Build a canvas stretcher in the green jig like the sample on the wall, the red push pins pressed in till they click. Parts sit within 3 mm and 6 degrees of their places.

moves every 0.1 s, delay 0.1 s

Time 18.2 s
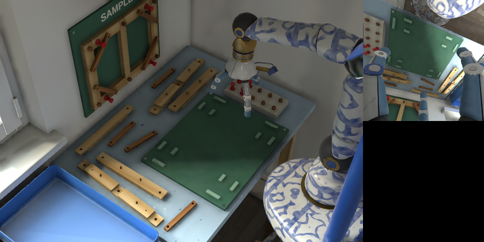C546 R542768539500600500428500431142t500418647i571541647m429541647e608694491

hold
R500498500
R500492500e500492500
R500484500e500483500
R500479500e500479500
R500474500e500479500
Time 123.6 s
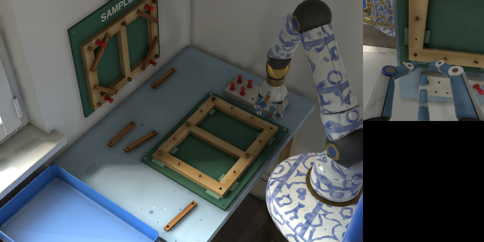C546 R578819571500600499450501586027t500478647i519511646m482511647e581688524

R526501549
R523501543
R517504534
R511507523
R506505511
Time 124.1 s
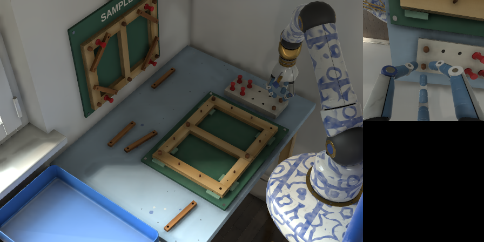C546 R591821595500600499449501586027t500478647i519511646m482511647e589700538

R502501502
hold
hold
R499509500
R499517500
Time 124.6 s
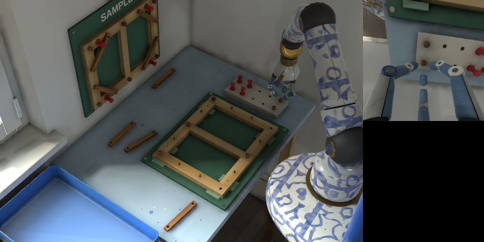C546 R592823596501600499449501586027t500478647i519511646m482511647e589701539

R500516500501500500500
R500511500t500503500i498499500m503499500
R500506500t500505500i496498500m504498500
Rt500505500m504497500
Rt500505500i496498500m505497500
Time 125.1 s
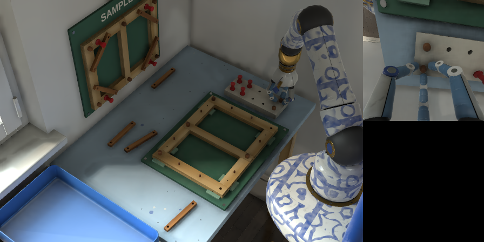C546 R592828596501600500449500586020t500482647i516509646m485509647e589704541

Rt500505500i496498500m505497500
Rt500505500i496498500m505497500
Rt500505500i496497500m505497500
Rt500501499i499499499m502499499
Rt500506497i493496496m508495495
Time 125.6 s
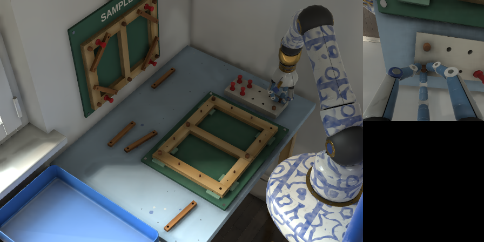C546 R592828596501600500449500586012t500487647i513508647m488507648e589704541

Rt500510494i487492492m514492491
Rt500513493i484491490m517490489
Rm516491490
hold
hold
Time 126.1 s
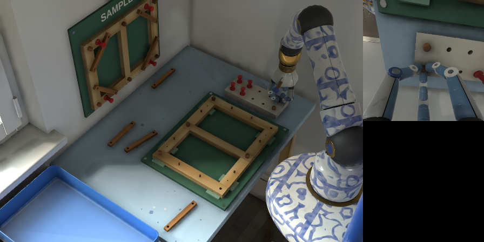C546 R592828596501600500449500586009t500488646i511507646m489506646e589704541

R500488500
R499478498
R494479487
R489485474499501500500
R484491459499503500500
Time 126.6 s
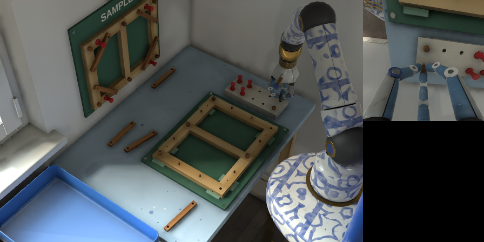C546 R590821592500600500449500586009t500488646i511507646m489506646e589699537

R482495448500504500500
R482498447500503500500
R484501452499503500500
R488505462
R492507474499501500500
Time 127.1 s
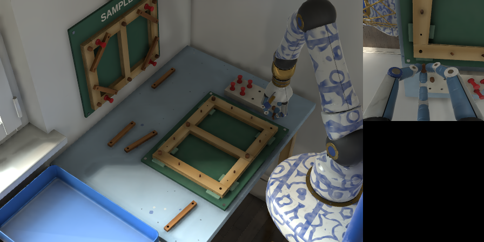C546 R580819566500600501454500589009t500488646i511507646m489506646e584687524

R496505486
hold
hold
hold
hold
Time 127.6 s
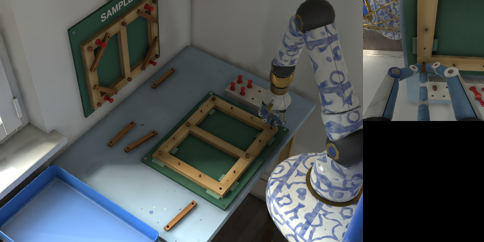C546 R579821561500600500455500589009t500488646i511507646m489506646e582686522

R500503501499500499500
R500506501
R499506501
R500505501500500499500
R501505500
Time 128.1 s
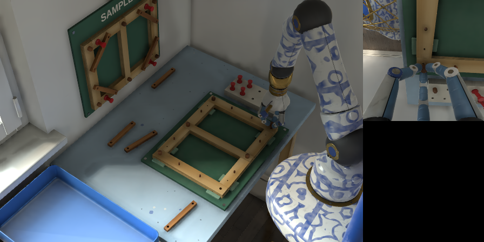C546 R579823561501600499455502589009t500488646i511507646m489506646e581688524

R500505500500500500500
R500505500
R500505500
R500505500
R500504500
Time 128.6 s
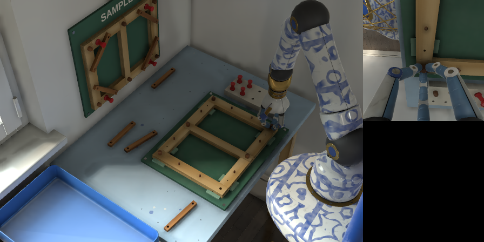C546 R579826561502600499455502589009t500488646i511507646m489506646e580690526

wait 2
R500500500
R500499500t500509496i489493494m512493493
Rt500503499i496497498m504498498
Rt500499500i501500500m499500500
Rt500499500i501501500m499501500
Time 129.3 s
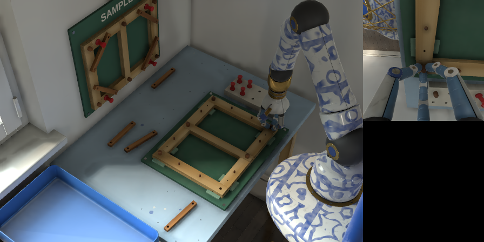C546 R579827561502600499455502589010t500487647i512507646m489506646e580690526

Rt500498500i501501500m499501500
Rt500498500i502501500m498501500
Rt500494500i505503500m494503500
Rt500492500i507504500m492505500
Rt500493500
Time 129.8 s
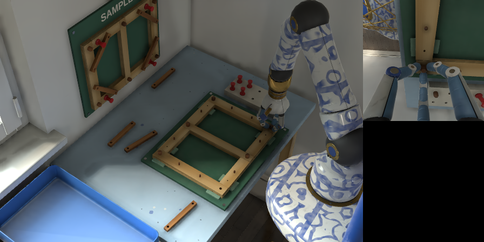C546 R579827561502600499455502589017t500484647i515509646m486508647e580690526

hold
Rt500498500
hold
R500499500
R501492500
R501484501t500502500i498499500m502499500
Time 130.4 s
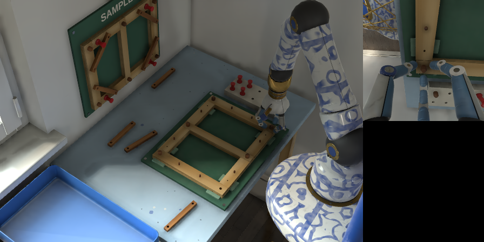C546 R579827561502600499455502589031t500476647i521512646m479512647e580690526

R502483508t500504499i496498499m504497499
R504487518t500502500i499499500m502499500
R506492530500499500500t500504498i496497498m505497498
R507496537501499501500t500499500i501500500m499501500
R507499538i501500501
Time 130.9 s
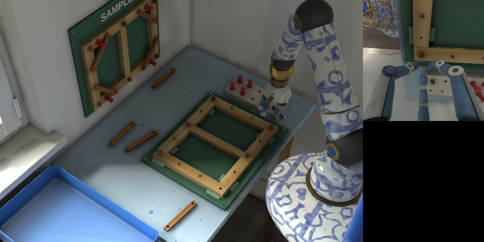C546 R581819571502600499454502589024t500480646i518510646m483510646e583689527

R507501534t500498501
R505504527
R504506519501499500500
R502504509
hold
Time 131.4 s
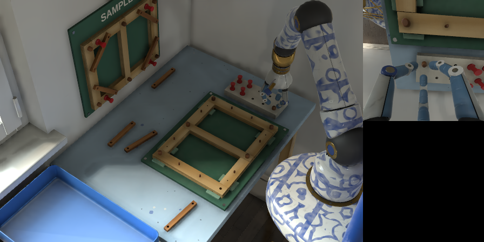C546 R584821585501600499453501588027t500478646i519511647m481511646e585695533

R500500500
hold
R500502500
R500509500
R500516500
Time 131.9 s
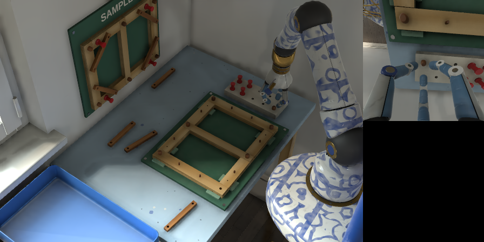C546 R584822586501600500453501588028t500478646i519511647m481511646e585696534

R500517500500500501500
R499512500t500502500i497499499m501499500
R500506500t500505500i495498499m503498500
Ri495498500
Rt500504500i496498500m504498500
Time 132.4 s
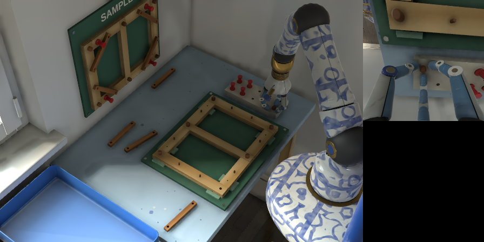C546 R584829586500600500453500588024t500480646i517510646m482510646e585700537

Rt500505500i496498500m504498500
Ri496497500
Rt500504500i496497500m504498500
Rt500505500i496497500m504498500
Rt500501499i499499499m501499499
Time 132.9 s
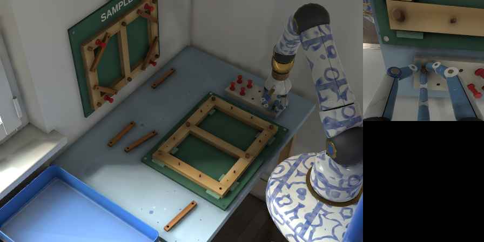C546 R584828586500600500453500588013t500486647i512507647m486508646e585700537

Rt500505497i493496496m507496496
Rt500510494i487492491m513493492
Rt500513493i484491489m516491490
Rt500512494i485491490
Ri485492491m515492491
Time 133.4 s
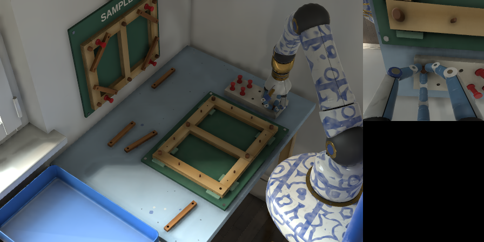C546 R584829586500600500453500588009t500488646i510506646m488507646e585700537

hold
hold
R500488500
R498478498e496487488
R492478489
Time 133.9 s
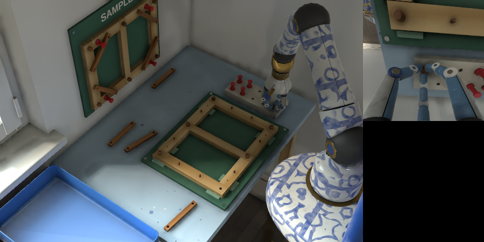C546 R584827586500600500453500588009t500488646i510506645m488507646e585699536

R484484479
R475491468
R466496458
R460499454
R459500453
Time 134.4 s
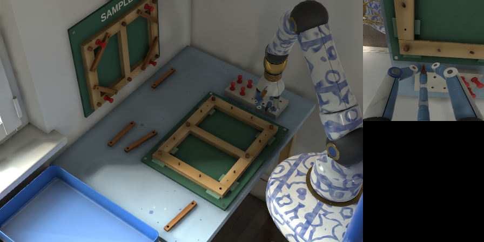C546 R573819572500600500453500588009t500488646i510506645m488507646e579689524

R459500452i486491491
R461500450
R466500448499499500500
R470499445
R474500443
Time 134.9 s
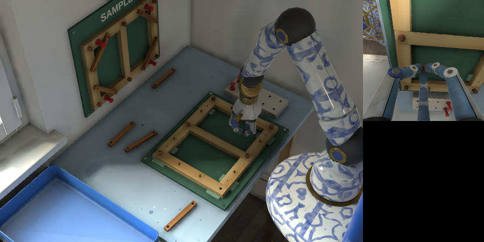C546 R551819545500600501453500588009t500488646i510506645m488507646e567685508

R477500442
R479500441
R481500443499499500500
R481500447
R482501454
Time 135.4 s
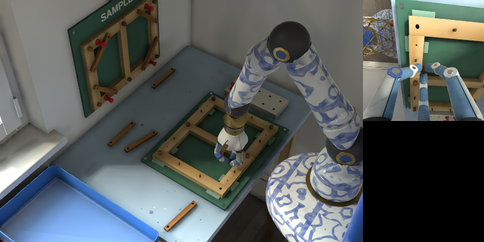C546 R536819510500600501452500588009t500488646i510506645m488507646e560681485

R486504465
R489507476
R493505488
hold
hold
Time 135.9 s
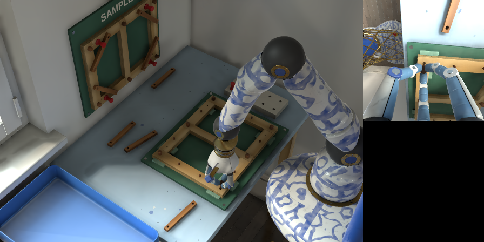C546 R530821496501600500452500588009t500488646i510506645m488507646e556683479

hold
Ri487491492
hold
R500501500500500499500
R499504500500500498500
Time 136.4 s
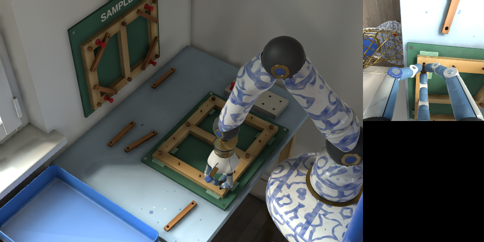C546 R530821496500600500452500588009t500488646i510506646m488507645e556683479

R499506501500500498500
R500506500
R500505500
R500505500
R500505500
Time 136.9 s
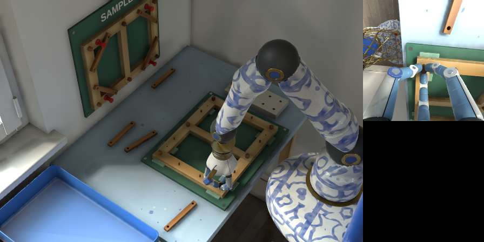C546 R530824496503600500452501588009t500488646i510506646m488507645e553686479

R500505500
R500504500
R500504500
R500503500
hold
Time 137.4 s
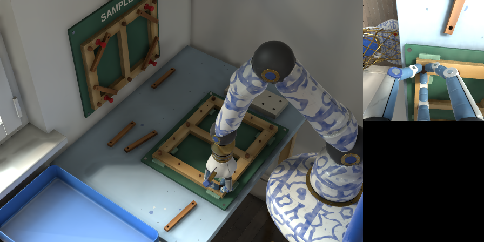C546 R530827496503600500452501588009t500488646i510506646m488507645e551687480

hold
hold
Rt500509496i490494495m511493494
R500499500t500503498i496498498m504498498
Rt500499500i501500500m499500500
Rt500499500i501500500m499501500
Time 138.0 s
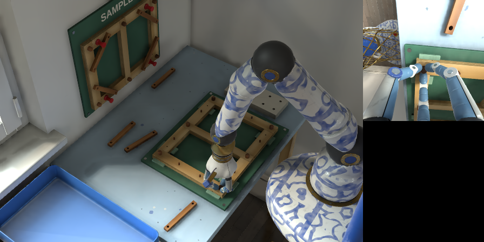C546 R530827496503600500452501588011t500487646i511507646m487507646e551687480

Rt500498500i502501500m499501500
Rt500498500m498501500
Rt500493500i506503500m495503500
Rt500492500i507504500m493504500
Rt500493500m495503500
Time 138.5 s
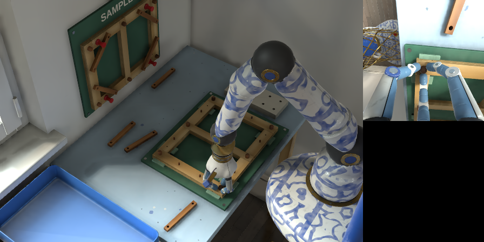C546 R530827496503600500452501588019t500482646i515508646m484509646e551687480

hold
R500499500i502502501
R500492500m500500501
R499485499t500497501i503502501m498501501
R491485494500498500500i503501500
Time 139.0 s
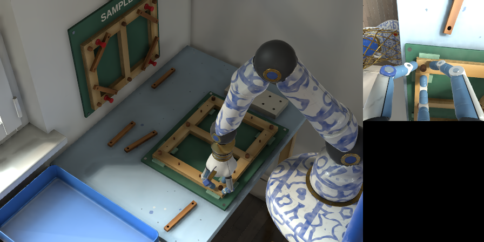C546 R530824496503600500452501588030t500477646i520512647m480512646e552686479

R480489488500495500500t500497500m498501500
R469494481500492501500
R462497476500490501500
R458499473500488501500e486512479
R457502472500487501500e485515480
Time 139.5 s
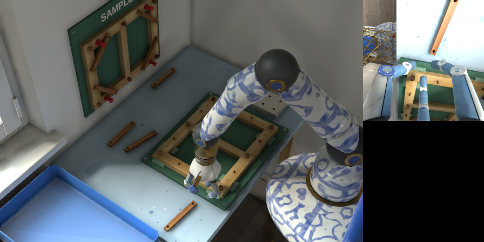C546 R514820487502600500440501580036t500474646i522513647m478513647e552686471

R461509475500488501500e483519486
R469514481500491501500e482520491
R480518488499494501500e484518496
R491519494499496501500e487515500
R497512498e494508502
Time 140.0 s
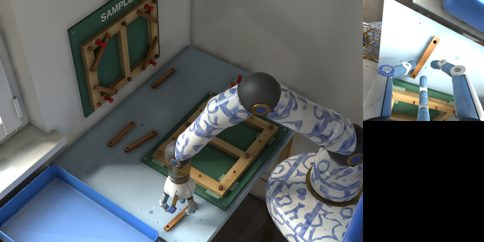C546 R497828476501600500427501568036t500474646i523513647m478513647e541698464

hold
R501500501500500501500
hold
R500500500
R500501500
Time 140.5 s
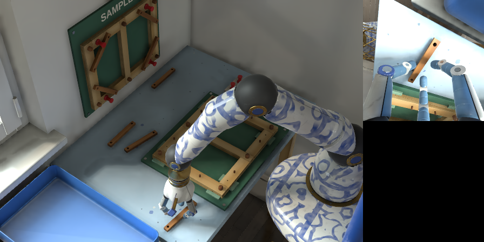C546 R497829476500600500426500568036t500474646i523513647m478513647e541698464

R500507500
R500513501
R500513501
R501509500t500502500i497499500m503499500
Rt500504500i495498500m505497500
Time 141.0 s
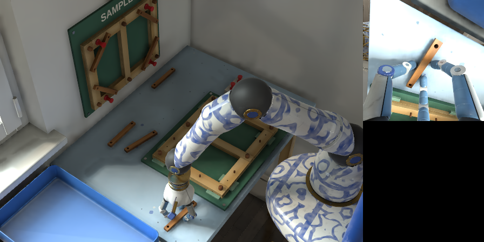C546 R497834476500600500426500568036t500474646i523513647m478513647e539701465

R500501500
Rt500504500i496497500m504497500
Rt500504500i496497500m505498500
Rt500504500i496497500m505498500
Rt500504500i495497500m505498500
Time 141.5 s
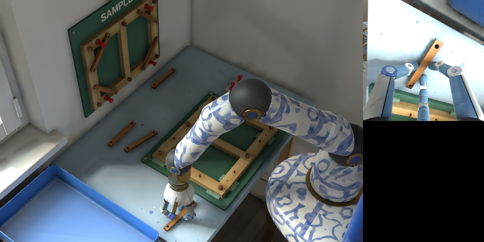C546 R497834477500600501426500568023t500480647i517510647m483510647e538702465

Rt500499500i495497500m501500500
Rt500505498i494496497m506496497
Rt500515493i483490490m517489490
Rt500525486i475484480m527483480
Rt500527484i475483479m526483479
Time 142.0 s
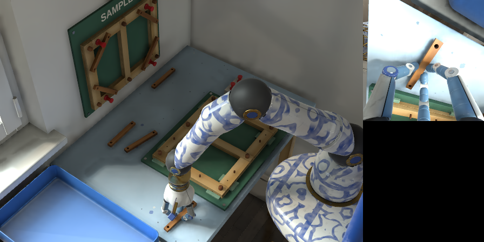C546 R497835476500600500426500568009t500481646i506507643m494507643e538702465

Rt500527484i480484482m521484482
Rt500526485i479484482m521484482
R500500500
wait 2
R500495500
R500489500
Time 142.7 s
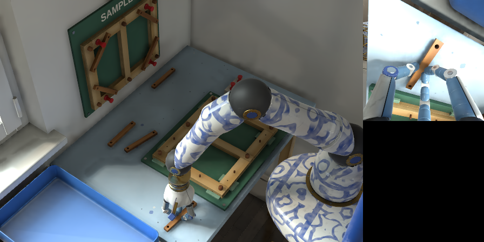C546 R497835476500600500426500568008t500482646i505507642m495508642e538702465

R502481502500503500500
R506476506500507499500
R514474516500512499500
R523477527500516500500
R529485535500520500500
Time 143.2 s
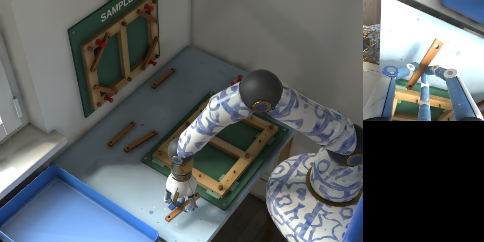C546 R500824480501600500434500575008t500482646i505507642m495507642e544694465

R533494539499522499500
R534498541499522499500
R533500539499521499500
R529501536500518499500
R525502531500514499500
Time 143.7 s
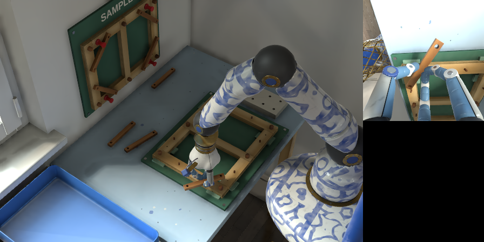C546 R518820500500600498469502595008t500482646i505507642m495508642e552686477

R519504523500510500500
R513506516500506500500
R507505509
hold
R500500500501500500500
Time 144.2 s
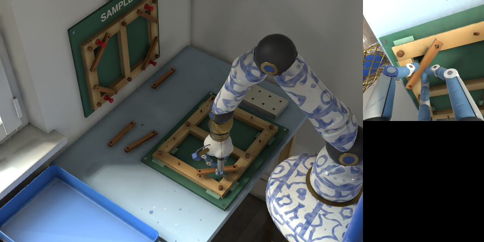C546 R528822512500600498485502599008t500482646i505507642m495508642e553686486

hold
hold
R500503500501500500500
R501506500502500500500
R501506500
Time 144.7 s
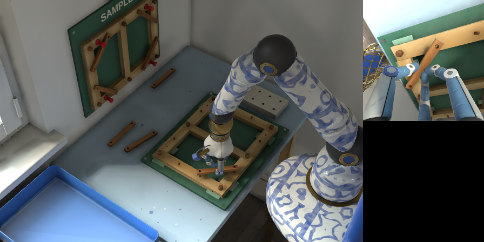C546 R528823512500600500485500599008t500482646i505507642m495508642e552687485

R500505500
R499505500
R500505500
R500505501
R500504501
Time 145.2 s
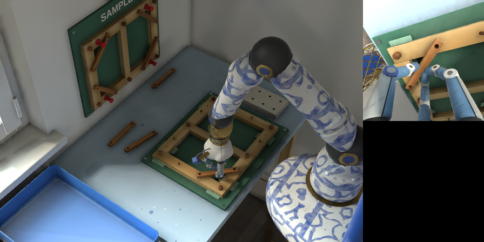C546 R528826512501600500485500599008t500482646i505507642m495508642e551689486

R500502500
hold
hold
hold
R500499500t500520490i484487487m516487487
Rt500507497i494495496m506495496
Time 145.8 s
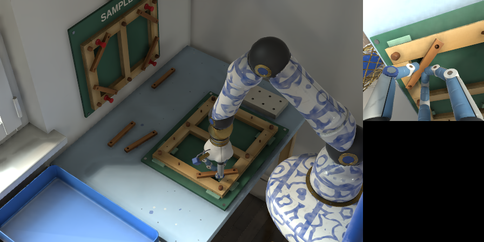C546 R528827512500600500485500599008t500482646i505508642m495508642e550689487

Rt500499500i501500500m499500500
Rt500499500i501501500m499501500
Rt500499500i501501500m499501500
Rt500499500i502501500m498501500
Rt500495500i507503501m493503501
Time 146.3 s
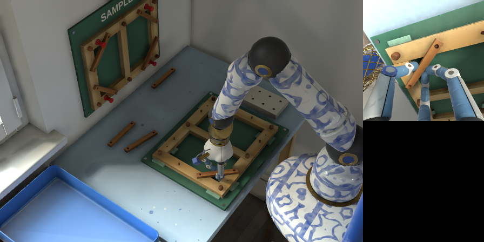C546 R528827512500600500485500599013t500479646i507509643m493509643e550689487

Rt500487499i515506502m485506502
Rt500488500i516506503m484506503
Rt500494500i513504502m487504502
Rt500500501i508502502
Rm496501501
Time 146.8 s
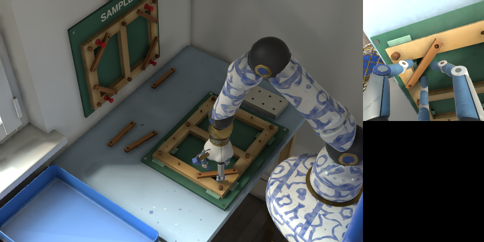C546 R528827512500600500485500599043t500467646i523515646m476515646e550689487

R500499500
R500494500t500502500
R500487500t500501500i501500500
R501486500
R501488499
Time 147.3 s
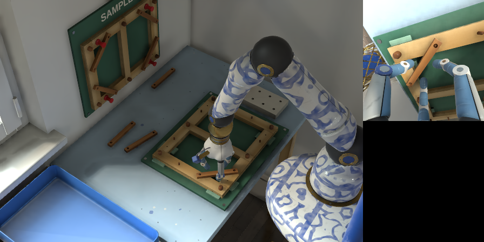C546 R528824512500600500485500599045t500469647i526515647m474516647e552687485

R500493500
hold
hold
hold
B502499500
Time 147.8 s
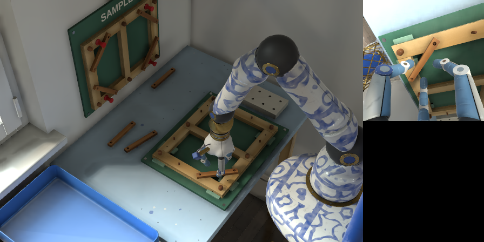C546 R528821512500600500485500599045t500469647i527515647m474516647e554685484

B508497500
B516493500
B523490500
B530487499
B535485499
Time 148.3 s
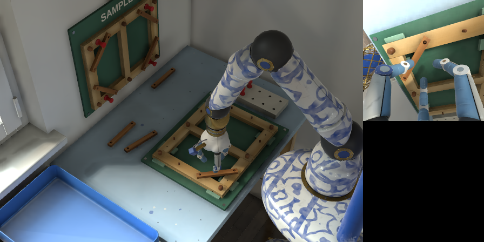C546 R524821518500600501485500599045t500469647i527515647m474516647e550685490

B539483500
B540482500
B541482499
B540483499
B537484500
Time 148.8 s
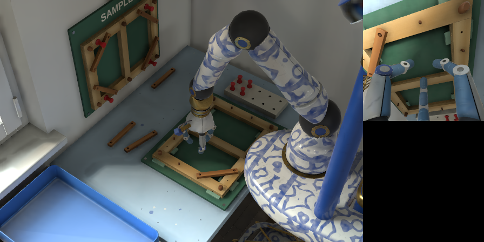C546 R512821541500600500486500599045t500469647i527515647m474516647e536685514

B531486500
R501499499 B525489499
B519492499
B511496500
hold
